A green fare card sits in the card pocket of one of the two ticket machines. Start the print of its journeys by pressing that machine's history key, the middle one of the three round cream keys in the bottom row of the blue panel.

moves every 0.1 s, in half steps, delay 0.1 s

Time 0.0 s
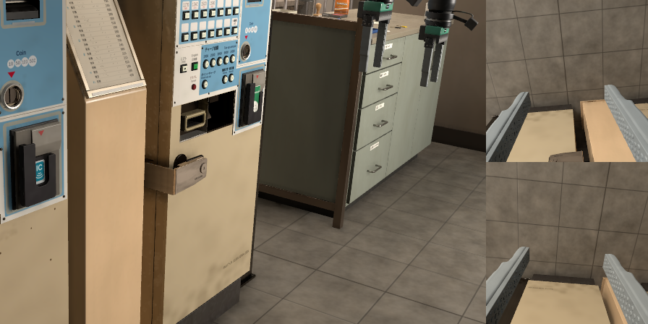C517 R624575689500600500450500414080e660471664 L575559631500600500450500413080e604455599

hold
B501500504
B505500514
B511500528
B516500543
B521499556
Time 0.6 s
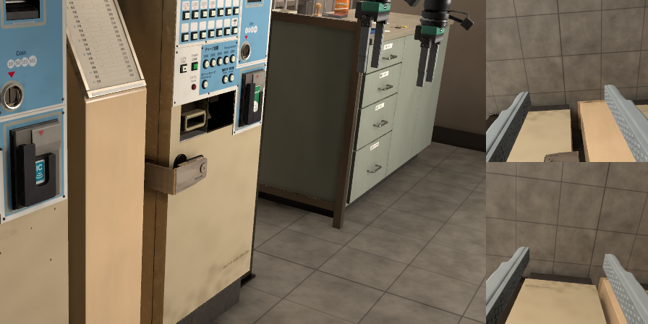C517 R622575688500600500452500413080e657471665 L573559630500600500452500412080e602455598

B525499566
B528499574
B529499579
B529498580
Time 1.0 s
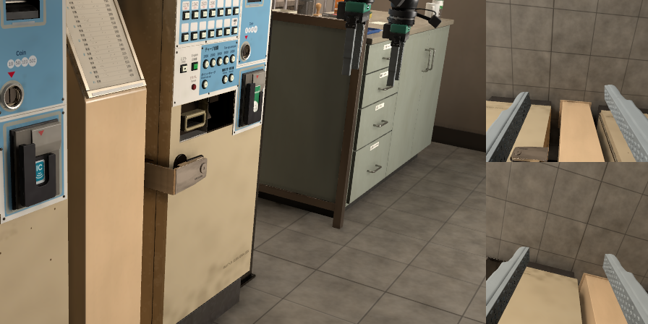C517 R597575683500600500469500405080e637471667 L560559617500600500469500405080e595455591

B529498579
B528499574
B525499567
B521499557
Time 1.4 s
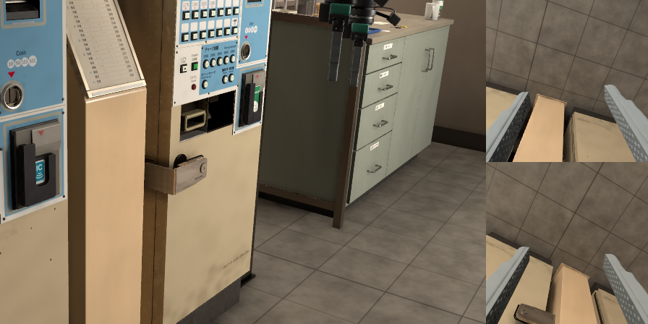C517 R570575671500600500490500400080e613471664 L549559598500600500491500400080e589455581

B516499546
B512499532
B506499517
hold
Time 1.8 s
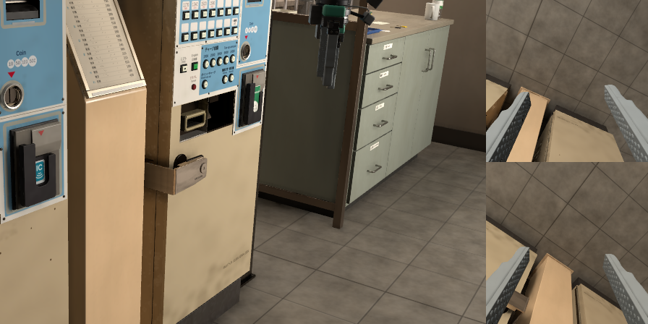C517 R555575661500600500504500400080e598471660 L544559586500600500505500400080e586455575

hold
hold
hold
hold
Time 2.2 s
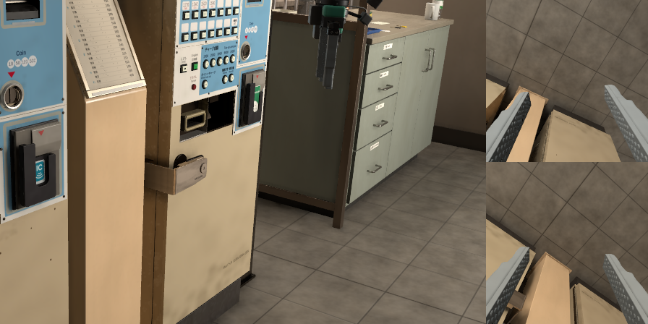C517 R554575661500600500505500400080e598471660 L544559585500600500505500400080e586455574

E491500
E467500
E433500
E398500
E372500
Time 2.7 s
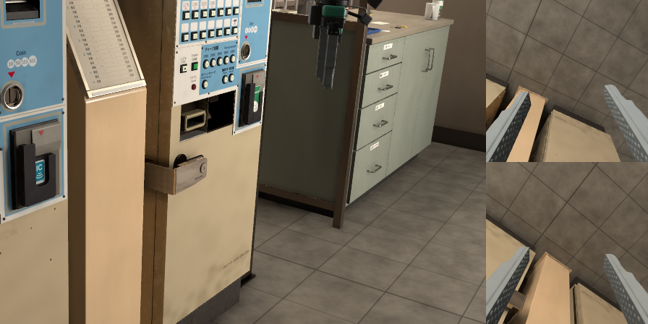C517 R554575660500600500505500400080e598471660 L544559585500600500505500400080e586455574

E360500
E363500
E382500
E414500
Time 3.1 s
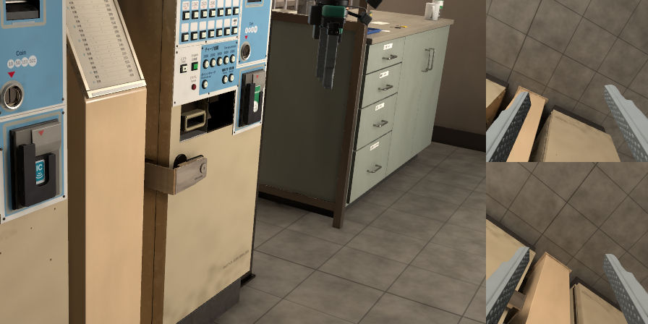C517 R554575660500600500505500400080e597471660 L544559585500600500505500400080e586455574

hold
hold
hold
hold
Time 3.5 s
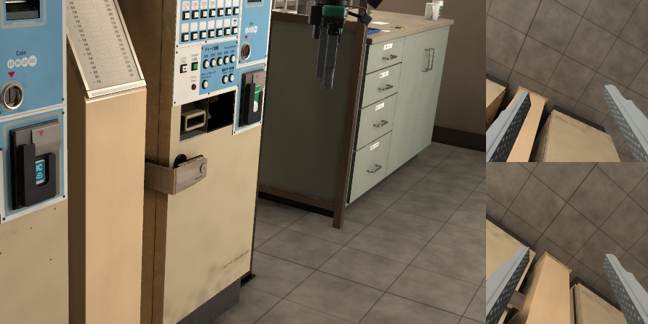C517 R554575660500600500505500400080e597471660 L544559585500600500505500400080e586455574

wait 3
L500502500
R500506500e500506500 L500506500e500506500
R500512500e500512500 L500512500e500512500
R500522500e500522500 L500520500e498518501
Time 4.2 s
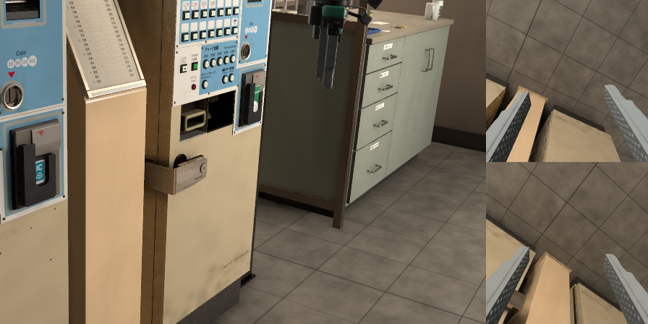C517 R554575660500600500505500400080e597471660 L544559585500600500505500400080e586455574

R500528500e500530500 L500528500e498528501
R500538500e500538500 L500538500e500538500
R500546500e500546500 L500546500e500546500
R500554500e493546500 L500554500e506558498
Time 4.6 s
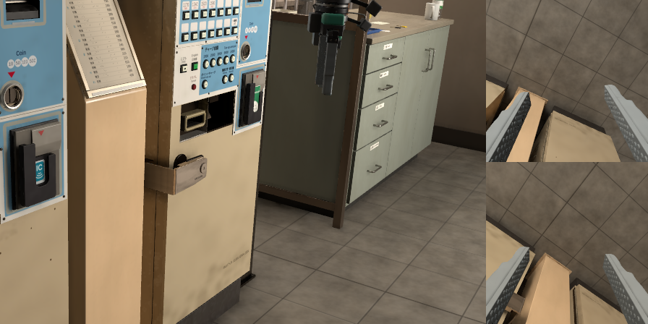C517 R554580660500600500505500400080e597475660 L544564585500600500505500400080e586459574

R498560501e478540501 L500560500e510566497
R497566500e464532501 L500568500e512570496
R498564501e474540502 L498566501e506566498
R500564500e480544500 L496566501e504562499
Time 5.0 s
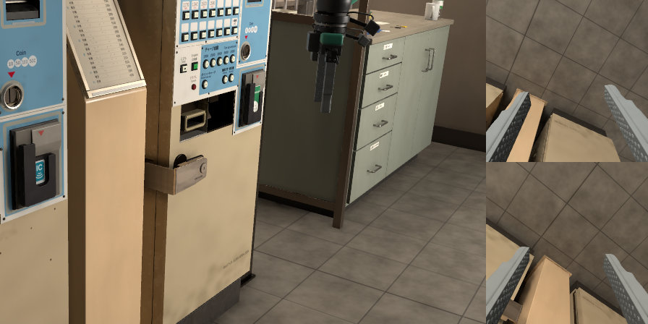C517 R554590661500600500505500400080e594482660 L544573585499600500505500400080e587470574

R500560500e500558500 L496560501e500558500
R500560500e497556500 L498562501e502558499
R499558498e504562499 L498560501e500558500
R500560500e496554501 L498564501e502560499
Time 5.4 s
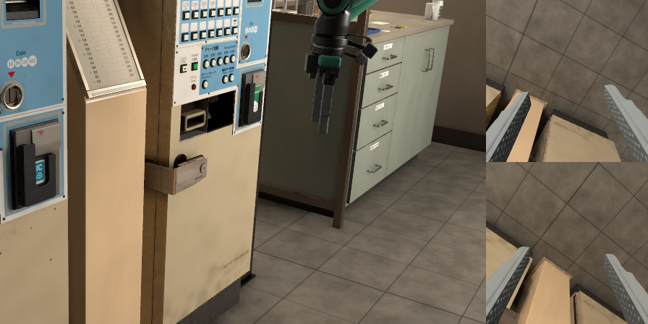C517 R554600661500600500505500400080e593491660 L544584585499600500505500400080e587480574

R500560500e497556500 L498562501e502560499
R500560500e497556500 L497562500e502560499
R500560500e500558500 L497562500e500558500
R500560500e500558500 L497562500e500558500
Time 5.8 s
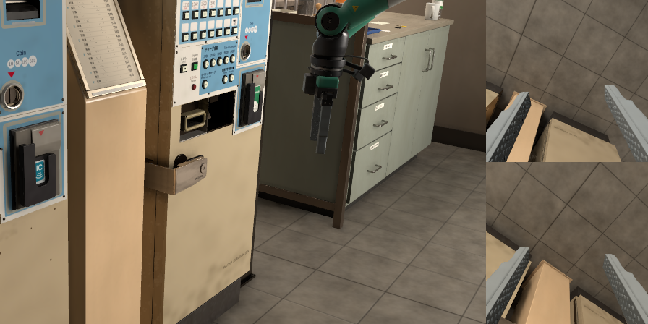C517 R554610661500600500505500400080e592501660 L544594585499600500505500400080e587490574

R500558500e507564500 L498558501e500556500
R498558501e507562500 L497560502e500558500
R500558500e503560500 L498560501e500558500
R500560500e497554500 L498562501e502560499
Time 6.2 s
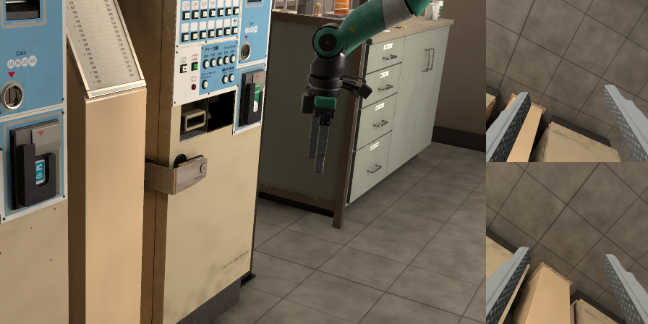C517 R554619661500600500505500400080e593511660 L544603585499600500505500400080e587500574

R499562498e494554499 L497564500e502560499
R499558498e504560499 L497560500e500558500
R500558500e504562499 L497560500e500558500
R500558500e506562501 L498560501e500558500
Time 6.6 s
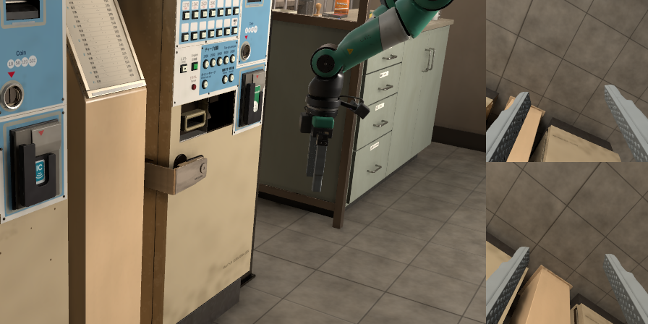C517 R554629660500600500505500400080e592521660 L544613585499600500505500400080e587510574

R500560500e500558500 L498562501e500558500
R500560500e502558499 L498562501e500558500
R500558500e504560499 L498560501e500558500
R498560501e498556501 L497562500e502560499
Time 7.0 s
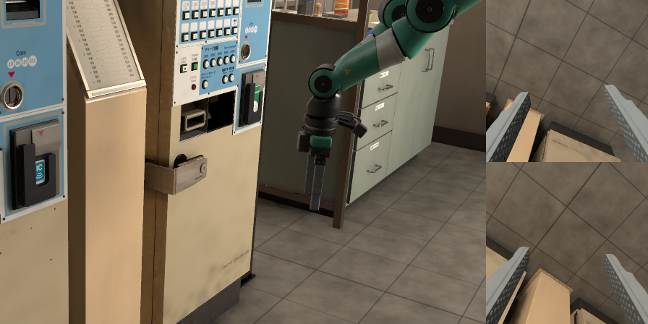C517 R554639660500600500505500400080e593531660 L544623585499600500505500400080e587520574

R500558500e503558500 L498560501e502558499
R500560500e500556500 L498562501e502560499
R500558500e502558499 L498560501e500558500
R500558500e503560500 L497560500e500558500
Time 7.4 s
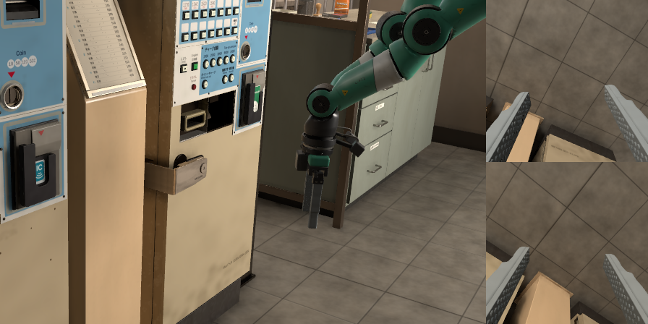C517 R554650660500600500505500400080e593541660 L544634585499600500505500400080e587530574

R500558500e502558499 L497560500e500558500
R500558500e504560499 L497560500e500558500
R500562500e496554501 L498562501e502560499
R500562500e497556500 L498562501e502560499
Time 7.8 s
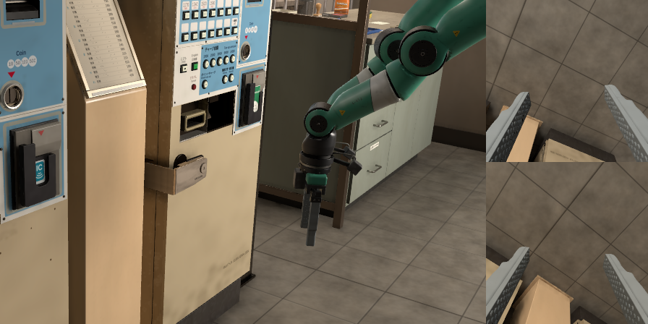C517 R554660660500600500505500400080e593551660 L544644585499600500505500400080e587540574

R500558500e506562501 L498560501e500558500
R500550500e527576500 L498554501e496552501
R500544500e539582499 L498546501e488538504
R500536500e532564499 L498536501e488530504
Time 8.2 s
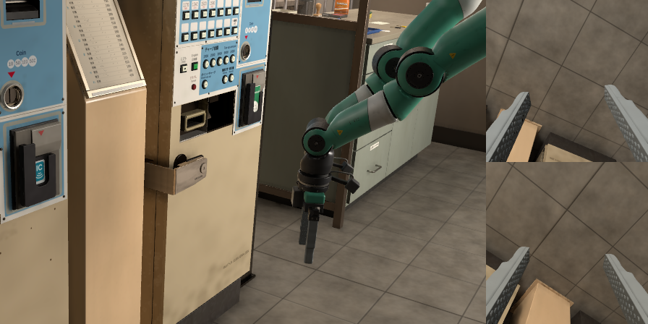C517 R554670660500600500505500400080e594562660 L544654585499600500505500400080e587550574

R500526500e514540499 L498526501e492522503
R500518500e503520500 L500518500e500516500
hold
hold
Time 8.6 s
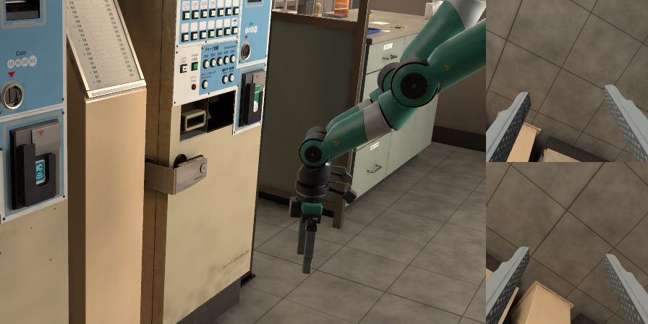C517 R554674660500600500505500400080e598571660 L544658585500600500505500400080e586554575

hold
R500500500
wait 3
R472490513499504508500
R442478529498510518500
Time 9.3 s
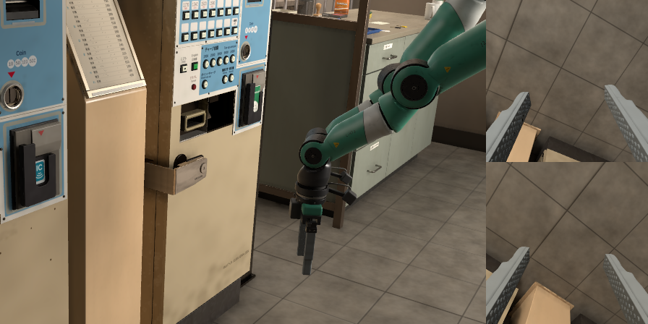C517 R554675660500600500505500400080e598571660 L544659585500600500505500400080e586555574

R408462550498516531500
R392452566500520537500
R389442578501520542500
R393434587503520542460
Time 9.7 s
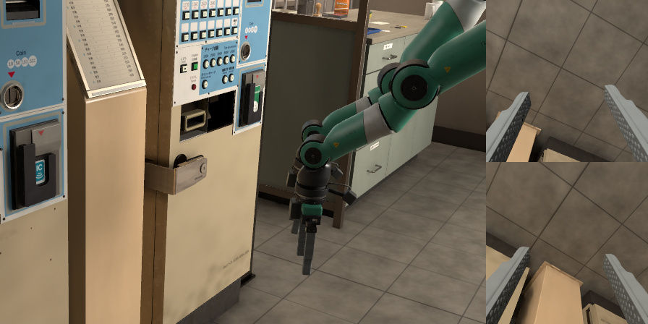C517 R544671665489599499499499400080e598571663 L544659585500600500505500400080e586555574

R400428594504520544460
R411422599506522543460
R421418602506522543460
R429412606508520541460
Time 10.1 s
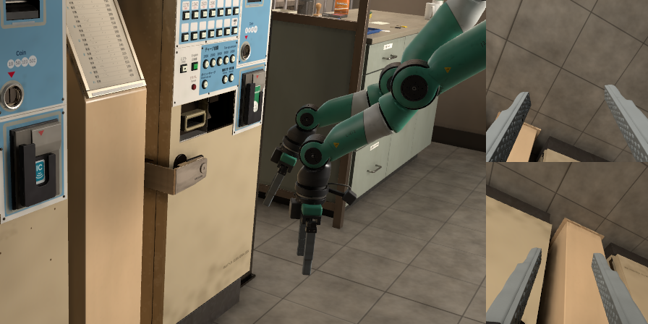C517 R524659682463593504486498401047e599572668 L544659585500600500505500400080e586555574

R438408609509520540467
R449406611511520539500
R458402609511520536500
R467400611513520535500
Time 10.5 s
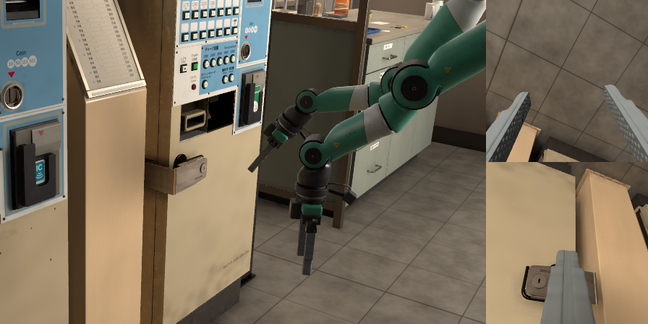C517 R513643700443581513475498403000e602572672 L544659585500600500505500400080e586555574

R472396612513520535500
R479394611515518534500
R485392609515518534500
R491390607516518533500
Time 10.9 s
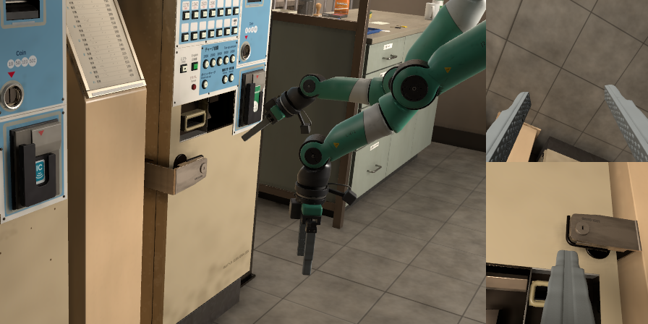C517 R508626718430567525465498407000e605573676 L544659585500600500505500400080e586555574

R493388606518518531500
R496388604517518530500
R493396599516516525500
R489408590514514522500
